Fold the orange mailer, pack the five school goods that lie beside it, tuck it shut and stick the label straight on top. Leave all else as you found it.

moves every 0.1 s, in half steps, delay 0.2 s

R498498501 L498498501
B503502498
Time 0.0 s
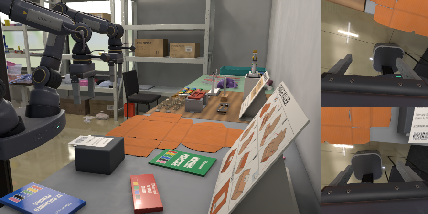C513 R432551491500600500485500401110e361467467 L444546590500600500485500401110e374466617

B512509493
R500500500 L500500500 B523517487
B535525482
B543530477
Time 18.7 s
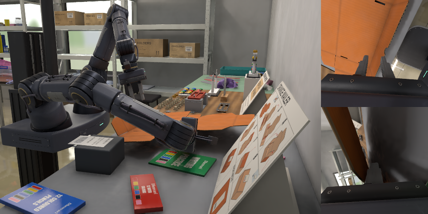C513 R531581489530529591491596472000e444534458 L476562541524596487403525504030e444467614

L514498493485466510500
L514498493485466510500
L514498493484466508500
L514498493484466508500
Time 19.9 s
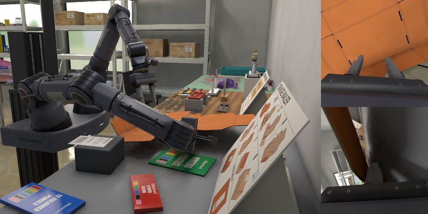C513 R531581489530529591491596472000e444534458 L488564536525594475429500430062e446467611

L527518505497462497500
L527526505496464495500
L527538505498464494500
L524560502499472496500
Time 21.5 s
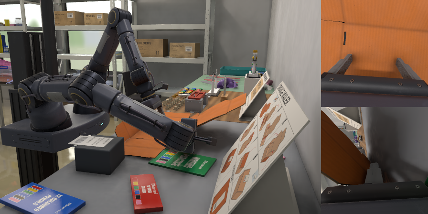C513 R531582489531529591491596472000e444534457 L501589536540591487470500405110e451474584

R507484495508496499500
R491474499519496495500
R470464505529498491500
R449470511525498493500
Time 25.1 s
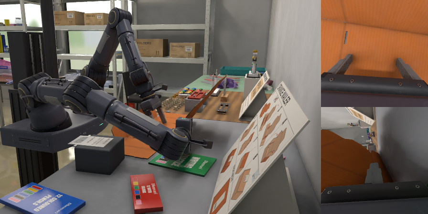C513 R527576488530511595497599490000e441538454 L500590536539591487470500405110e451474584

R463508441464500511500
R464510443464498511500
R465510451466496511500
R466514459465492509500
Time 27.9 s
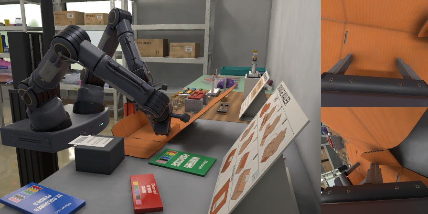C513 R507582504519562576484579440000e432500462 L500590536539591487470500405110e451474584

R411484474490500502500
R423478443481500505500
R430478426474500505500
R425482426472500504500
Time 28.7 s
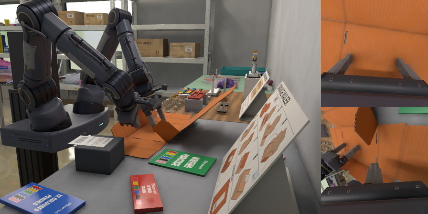C513 R477574488519578560482563424000e406480465 L500590536539591487470500405110e452474584

R406522505478500493500
R421532534488500492500
R454544554495500491500
R493550560
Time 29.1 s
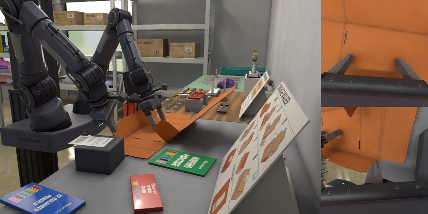C513 R457577484523587543484547413000e389471472 L500590536539591487470500405110e452475584

R534534539503498501500
R562508505508500505500
R570488489516498509500
R564482489521498511500
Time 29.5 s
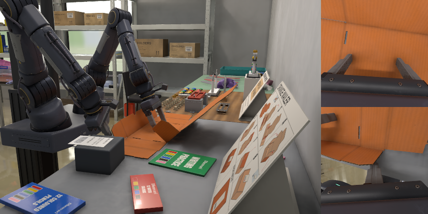C513 R453586494526587542485546412000e392472471 L500590536539591487470500405110e452475584

R553484499525498510500
R540488509522500507500
R522494509513500501500
R508496505
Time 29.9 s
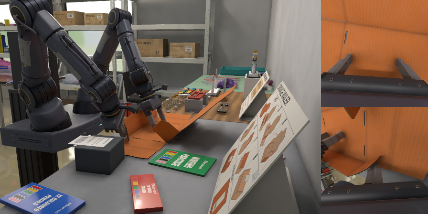C513 R467583492519582554483557420000e403478466 L500590536539591487470500405110e452474584

hold
hold
R514496508507500502500
R528492517518500502500
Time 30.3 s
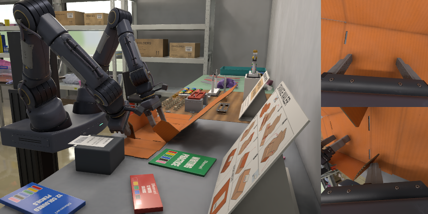C513 R470583493518579559482562423000e406480464 L500590536539591487470500405110e452474584

R536490540525500499500
R535488559528500496500
R525492566524500495500
R511498562518500496500
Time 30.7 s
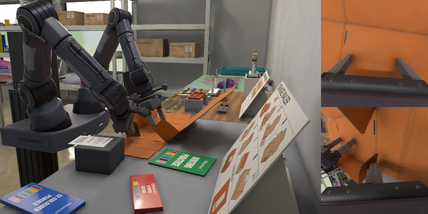C513 R475582497518572567482570430000e410483462 L500590536539591487470500405110e452474584

R496504557509500496500
R485506552
R483508540
R484508532
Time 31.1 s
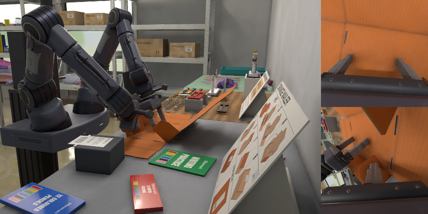C513 R478581510519562576484579440000e413487460 L500590536539591487470500405110e452474584

R486508520
R493502509
R509490495
R526480484
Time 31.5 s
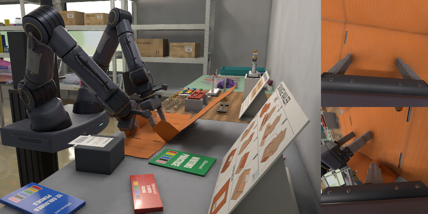C513 R475583517520562576484579440000e414487460 L500590536539591487470500405110e452474584

R543472467496496500500
R552466455489492500500 L496506501
R538462464481486501500 L491470504503504507500
R516458481475480503500 L484426508506506515500
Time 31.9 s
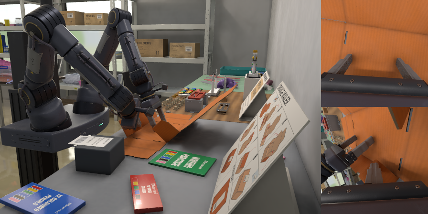C513 R480580513519562576485578439000e415487461 L500590536539591487470500405110e452474584

R501456491473476502500 L479392512507506519500
R499456492471476502500 L476392515506506521460
R500460489471476502500 L477414536496508525460
R503460490471474502540 L481434563489510528460
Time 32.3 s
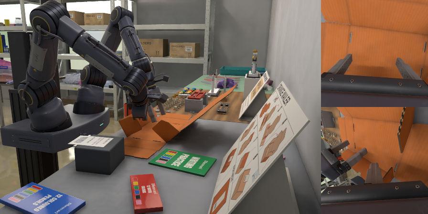C513 R485571507508574567493567426000e416482468 L498577537531594490467501406110e451471597

R502472499474474499540 L483462585482510530460
R505482507479470495540 L482482594478510532460
R504494511482468492540 L483492596477510530460
R506500515483468489540 L485494596476510528460
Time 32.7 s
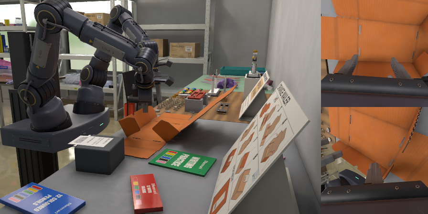C513 R485563505497586551508551414000e417478474 L494563549512598482463488408074e447469616

R506502517483468489540 L484498587474510529460
R506502515483468489540 L479506581472508528463
R506502515484468491540 L478518562470506522500
R506500515484468491540 L475528548468506518500
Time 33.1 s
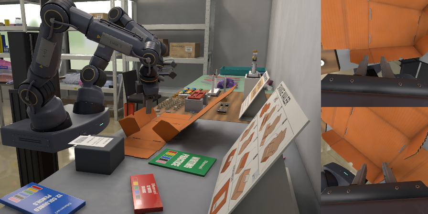C513 R487563508492592538531538413045e419478478 L491562568489593465462464415023e443469630

R507500514486468490536 L474536540468506518500
R507500512485468489500 L473542536466504517500
R507500514483468489500 L473544529466504517500
R506500515483466489500 L475550524468502516500
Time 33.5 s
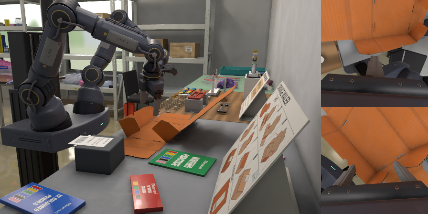C513 R489563511491597525554525419103e422478482 L487568580474580446466440428000e445473636

R507502514484468491500 L492568501478502510500
R507502514484468491500 L505582479489502504500
R509506514486468490500 L509556478
R507516512486468490500 L503520490
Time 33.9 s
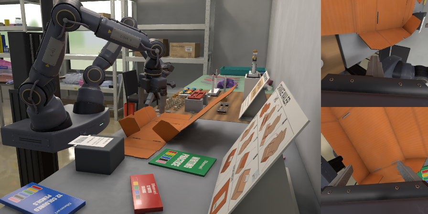C513 R491563514494599511573512433110e424477486 L483579584465563430472422444000e456482643

R502548510491470493500
R501582508496472495500
R501602504499476498500
R501600504499478498500
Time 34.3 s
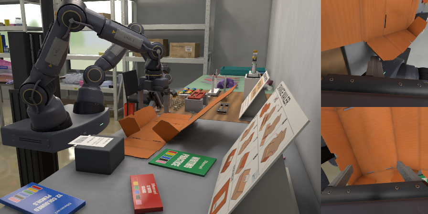C513 R492568517499600501587501451110e427478489 L484587581465562430472421445000e463488643

R499572503500486500500
R496540501
R497520499
R497516499
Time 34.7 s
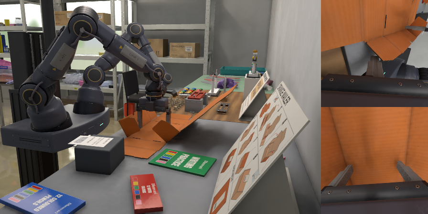C513 R493588518499600500594501465110e435485490 L484587581465562430472421445000e463488643

R497510499
R497508499500500500500
hold
hold
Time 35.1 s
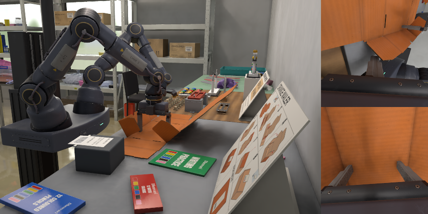C513 R493591518500600500594500465110e436486490 L484587581465562430472421445000e463488643

L497498499
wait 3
L527494481
L556490466
L563484462
L555480460
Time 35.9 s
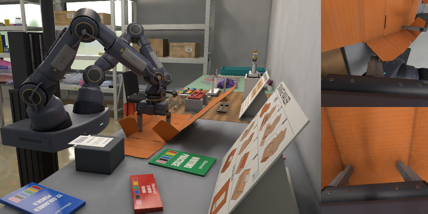C513 R493591518500600500594500465110e437486490 L486586580465562430472421445000e464488642

L543478450
L532480437
L511482427
L491486424
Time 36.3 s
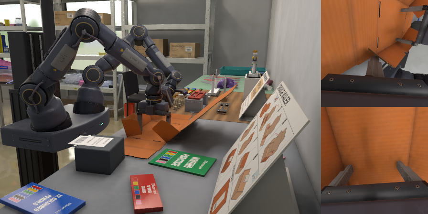C513 R493591518500600500594500465110e436486490 L498583571464562430472421445000e470491637

L473492433
L464498445
L459502460
L457506471
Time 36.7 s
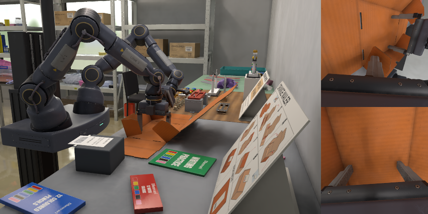C513 R493591518500600500594500465110e436486490 L497581557464562430472422445000e472491631

L461508481
L468510489
L479508495
L489502498
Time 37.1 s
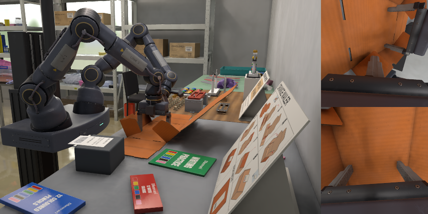C513 R493591518500600500594500465110e436486490 L489582550465562430472421445000e471489630

L507490497
L531480497
L561476503
L580478515
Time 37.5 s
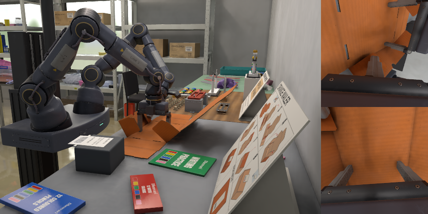C513 R493591518500600500594500465110e436486490 L487582549465562430472421445000e471489630

L577478541
L570480566
L569484575502504499500
L572490567504512499500
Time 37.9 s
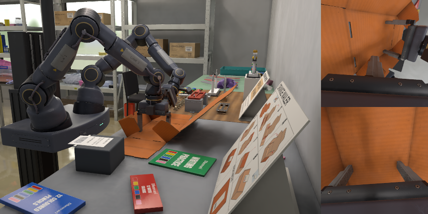C513 R493591518500600500594500465110e436486490 L502578553464562430472421445000e473491629

L583496556505518496500
L588502542507522495500
L589508526507522495500
L587514515507520495500
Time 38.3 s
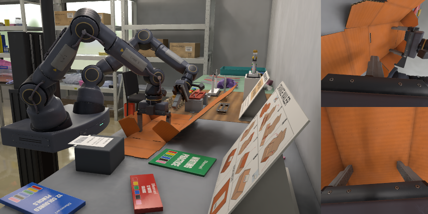C513 R493591518500600500594500465110e436486490 L518575567460564434467423445000e478498630

L566518499503514497500
L548520484500508500500
L537520478498504501500
L536520476496502501500
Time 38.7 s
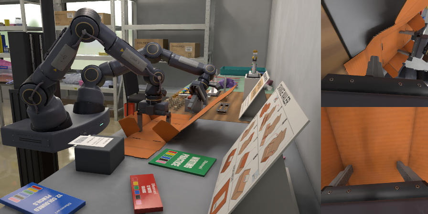C513 R493591518500600500594500465110e436485490 L536578571453567443457426448000e490516620

L526524467497500503500
L510538441494496507500
L498540432491492505500
L486522458493488503500
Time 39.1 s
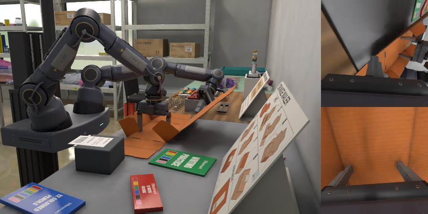C513 R493591518500600500594500465110e436486490 L544582566451566442458424450000e495534610

R497498499 L496496501500500500500
R497498499
hold
hold
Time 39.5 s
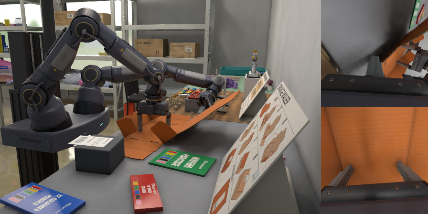C513 R493591518500600500594500465110e436485490 L544587559452562438462422451000e495537608

hold
R497506499 L508506499501488497500
R497510499 L519514493501478497500
R497512499 L508510476498480501500
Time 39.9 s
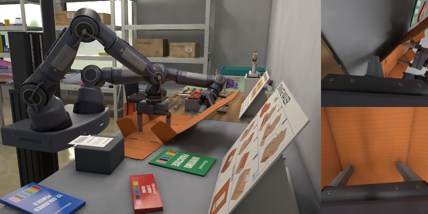C513 R493591518500600500594500465110e436485490 L544586560451563439461422451000e496540606

L488508462496490501500
L472502476498494501500
L464498501500494500500
L457492516500492500500
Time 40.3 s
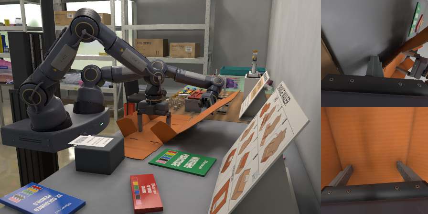C513 R493591518500600500594500465110e436486490 L546589556458562434467422447000e495535610

L450486515500492500500
L445470512
L444458504
L442454488
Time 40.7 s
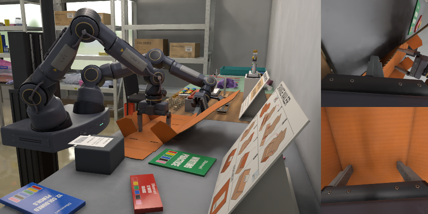C513 R493591518500600500594500465110e436486490 L537588557462562431470421446000e491520620

L442458470
L451468454
L463478441
L475492434
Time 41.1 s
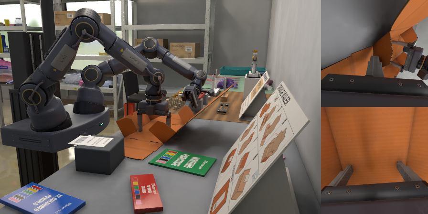C513 R493591518500600500594500465110e436486490 L525580555463562431470422445000e485506624

L486504435
L494514445
L501518452
L506518466
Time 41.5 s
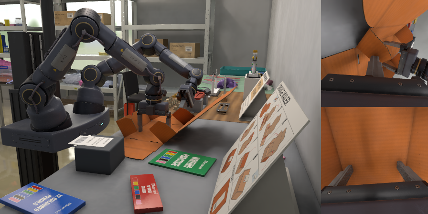C513 R493591518500600500594500465110e436486490 L520578542462562431470422445000e484503619

L507518474
L504514483
hold
L493488503
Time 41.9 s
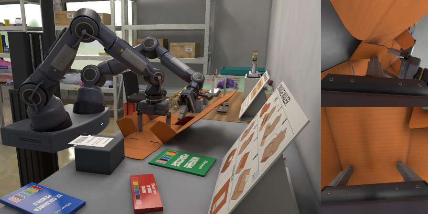C513 R493591518500600500594500465110e436486490 L521582534462562431470422446000e487507614

L482472513
L453476535
L431486556501498497500
L443476575509494495500
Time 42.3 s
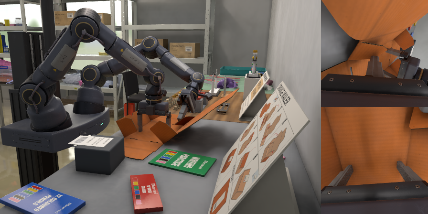C513 R493591518500600500594500465110e436486490 L520580535462562431470421446000e486506615

L471456581516490492500
L496446587522488492500
L510448588528488489500
L521466580533492485500
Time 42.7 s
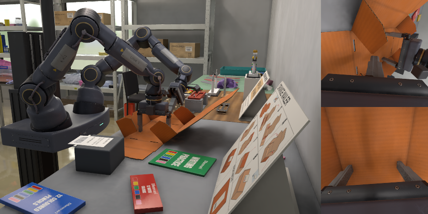C513 R493591518500600500594500465110e436486490 L509574549468567433470426440000e475492625

L527488571535496485500
L531502561536500487500
L533504560537500486500
L533506558537500484500
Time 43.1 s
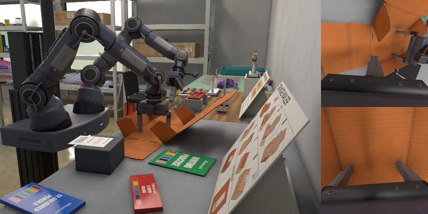C513 R493591518500600500594500465110e437486490 L513568566479583448468444424000e464481627

L533506558537500484500
L531504559537500486500
L531504561537500486500
L533504558535500485500
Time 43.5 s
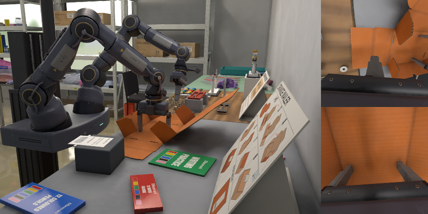C513 R493591518500600500594500465110e437486490 L520569578489595471463469412000e462479623

L532502556533500485500
L517500534522500490500
L505498513
hold
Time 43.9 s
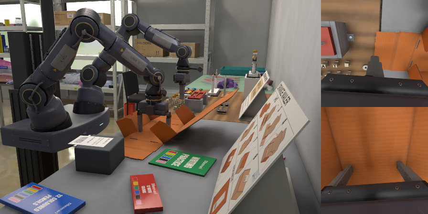C513 R493591518500600500594500465110e436486490 L527570591499600496462496408000e462478619

hold
L516518462
L535536427
L543544409
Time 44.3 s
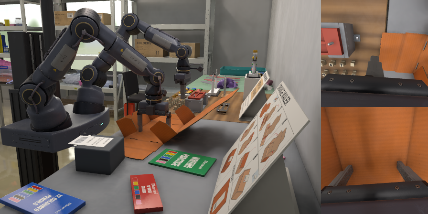C513 R493591518500600500594500465110e436486490 L528570593501600500462501408000e462478618

L542546414
L532564430500502500500
L521576454
R497510499 L509562478
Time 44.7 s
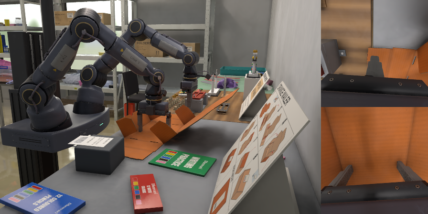C513 R493591518500600500594500465110e436486490 L536578576500600500462501408000e472486607

R498508501 L499536496
R501508502500498500500 L491514510499496498500
R504508505500494500500 L485504516500494500500
R507508508500490500500 L483502523500492500500
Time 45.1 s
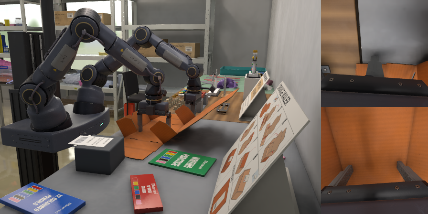C513 R493591518500600500594500465110e436486490 L539591570500600501461501408000e478494601

R510508509500490500500 L482502526500490500500
R510508509500490500500 L485502527500490500500
R507506508500492500500 L489502521501492502500
R504494505 L498498511
